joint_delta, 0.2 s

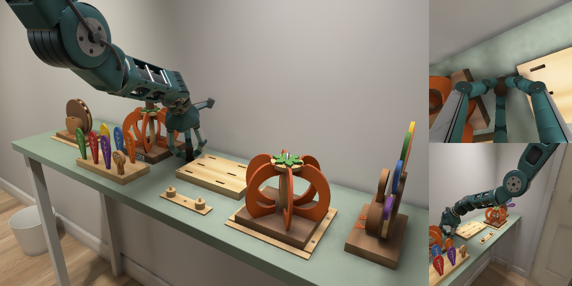R joints -14 20 50 51 -27 108, 562 162 30, 26 9 -96, -67 -70 -25, 19, tips 0 -16 151, 16 9 152, -16 9 152. Torso joints 830. Base. Camera 18 -446 381, 68 63 -37, 68 -73 -1

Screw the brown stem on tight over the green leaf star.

R500500500500500500486t500511494i485492492m515492492 B500500500
